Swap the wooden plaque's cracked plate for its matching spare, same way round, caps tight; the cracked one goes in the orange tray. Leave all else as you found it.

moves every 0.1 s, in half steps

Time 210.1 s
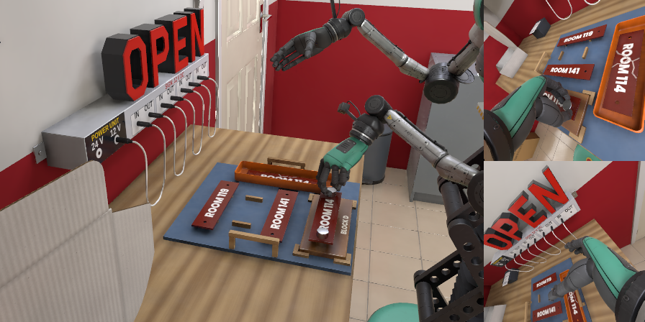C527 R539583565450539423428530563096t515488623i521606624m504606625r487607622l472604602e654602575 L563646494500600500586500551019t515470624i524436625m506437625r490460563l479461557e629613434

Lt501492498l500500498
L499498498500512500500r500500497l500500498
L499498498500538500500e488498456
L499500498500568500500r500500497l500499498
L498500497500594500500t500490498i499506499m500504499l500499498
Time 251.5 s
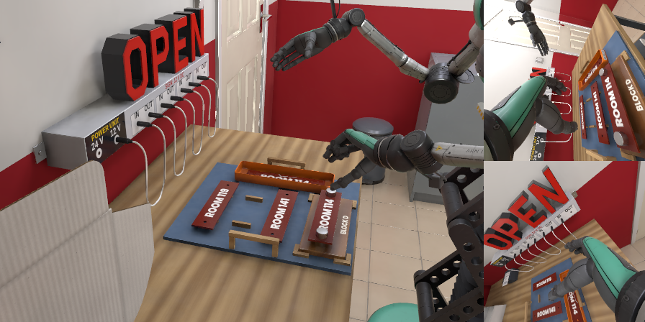C527 R539583565450539423428530563096t515488623i521606624m504606625r487607622l472604602e654602575 L555618465434571524497529404073t515497624i523409626m506409625r490460566l478461560e626558364

done
